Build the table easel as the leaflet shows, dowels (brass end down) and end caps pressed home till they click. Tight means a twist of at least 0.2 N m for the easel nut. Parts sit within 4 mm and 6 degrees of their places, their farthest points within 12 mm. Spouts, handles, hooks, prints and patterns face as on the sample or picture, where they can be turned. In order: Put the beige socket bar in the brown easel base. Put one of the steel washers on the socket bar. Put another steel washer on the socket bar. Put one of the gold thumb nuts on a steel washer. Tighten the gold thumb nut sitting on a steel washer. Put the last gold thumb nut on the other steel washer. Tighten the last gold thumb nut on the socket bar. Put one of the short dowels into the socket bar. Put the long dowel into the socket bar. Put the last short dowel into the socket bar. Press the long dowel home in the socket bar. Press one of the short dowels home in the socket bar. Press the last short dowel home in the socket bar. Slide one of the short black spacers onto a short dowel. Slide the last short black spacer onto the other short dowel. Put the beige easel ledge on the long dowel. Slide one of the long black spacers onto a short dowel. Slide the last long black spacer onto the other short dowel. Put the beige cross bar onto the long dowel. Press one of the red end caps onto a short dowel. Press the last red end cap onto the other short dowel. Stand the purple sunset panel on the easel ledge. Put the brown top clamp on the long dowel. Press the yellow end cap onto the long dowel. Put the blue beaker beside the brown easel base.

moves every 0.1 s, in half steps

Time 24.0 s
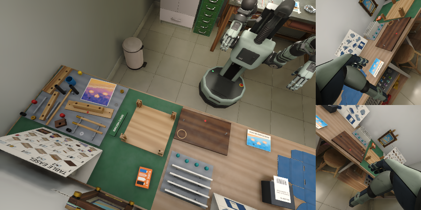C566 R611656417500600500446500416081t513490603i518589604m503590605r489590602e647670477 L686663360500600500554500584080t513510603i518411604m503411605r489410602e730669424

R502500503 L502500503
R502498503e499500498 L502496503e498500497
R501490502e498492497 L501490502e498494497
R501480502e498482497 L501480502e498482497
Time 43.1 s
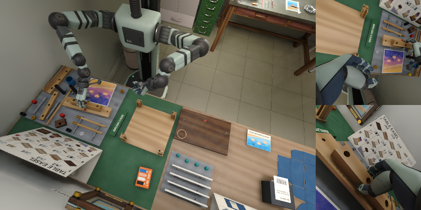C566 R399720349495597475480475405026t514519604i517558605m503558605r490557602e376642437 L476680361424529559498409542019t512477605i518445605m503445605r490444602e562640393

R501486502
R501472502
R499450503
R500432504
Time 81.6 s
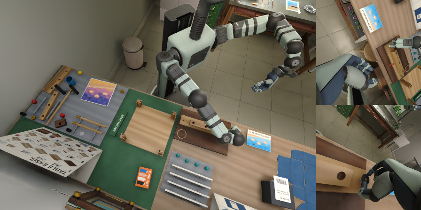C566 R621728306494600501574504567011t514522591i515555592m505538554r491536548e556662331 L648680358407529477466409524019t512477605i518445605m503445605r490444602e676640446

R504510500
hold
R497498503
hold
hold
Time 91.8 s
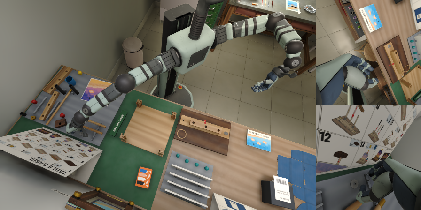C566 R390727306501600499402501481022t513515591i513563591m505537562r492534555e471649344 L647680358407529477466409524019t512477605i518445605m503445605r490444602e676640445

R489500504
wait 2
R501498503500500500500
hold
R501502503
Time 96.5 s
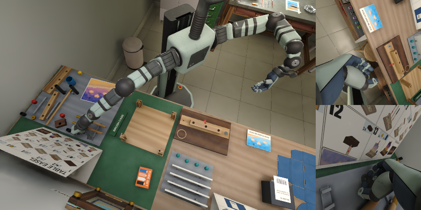C566 R391739306500600500401500484010t515523591i515554592m505537556r492534551e470655342 L648680358407529477466409524019t512477605i518445605m503445605r490444602e676640445

R499496502
R499492502
R501482503m500501499r500501499
R501472503
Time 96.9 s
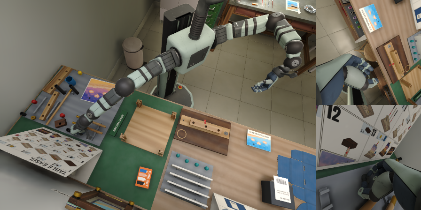C566 R391737306500600500401500484010t515523591i515554592m505537555r492534549e470654342 L647680358407529477466409524019t512477605i518445605m503445605r490444602e676640445

R501462503
R501460503
R501466503
R501478503
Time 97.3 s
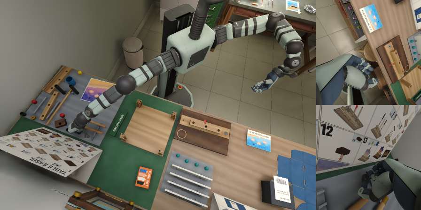C566 R391729307500600500401500484010t515523591i515554592m505538555r492535549e472650343 L648680358407529477466409524019t512477605i518445605m504445605r490444602e676640445

R499488502
hold
hold
hold
R513492501
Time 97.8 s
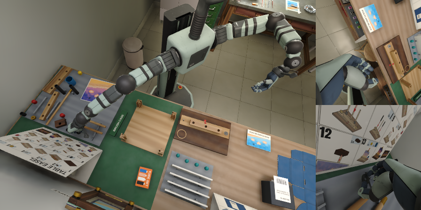C566 R391729306500600500401500484010t515523591i515554592m505538555r492535549e472649343 L647680358407529477466409524019t512477605i518445605m503445605r490444602e676640445

R528486497500498500500
R552474490498496499500
R572466485498496499500
R587460481500496500500
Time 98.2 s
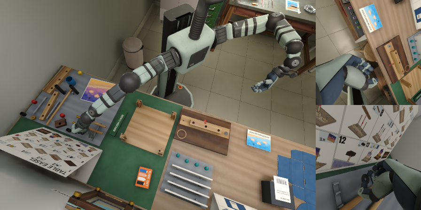C566 R401725304500600499402500482010t515523591i515554592m505538555r492535549e479641341 L647680358407529477466409524019t512477605i518445605m503445605r490444602e676640445

R593458481500496500500
R596456480500496500500
R598454479500494500500
R598454479500494500500
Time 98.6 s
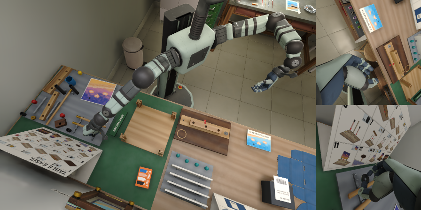C566 R421716299500600499402500478010t515523591i515554592m505538555r492535549e495628340 L648680358407529477466409524019t512477605i518445605m503445605r490444602e676640445

R596456478498494499500
R596456478
R598456479500496500500
R598456479500494500500
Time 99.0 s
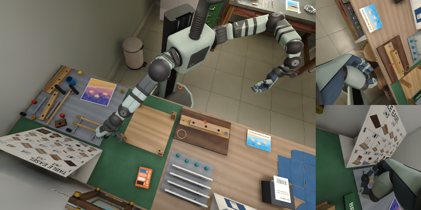C566 R442707294499600498403499475010t515523591i515554592m505538555r492535549e511620342 L648680358407529477466409524019t512477605i518445605m503445605r490444602e676640445

R597458481
R599466488501496498500
R598476501501494498500
R597490513498494499500
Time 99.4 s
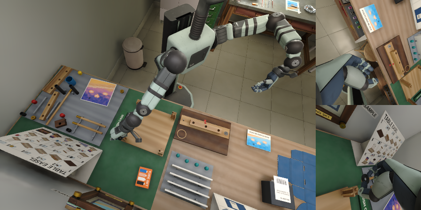C566 R460700292500600499404499472010t515523591i515554592m505538555r492535549e526614348 L648680358407529477466409524019t512477605i518445605m503445605r490444602e676640445

R595500521498496499500
R597506527500496500500
R597508529500494500500e570496535
R597508529500494500500
